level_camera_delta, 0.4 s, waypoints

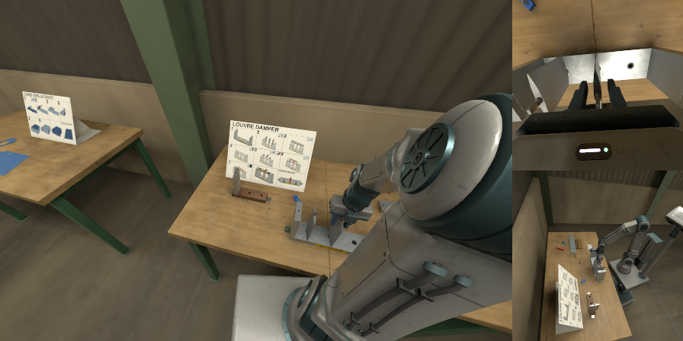R 293 549 303, 0 100 0, 97 0 -26, 34. Base. Camera 680, 0 69 72, 100 0 0

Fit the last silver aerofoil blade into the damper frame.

R481418511500500500500
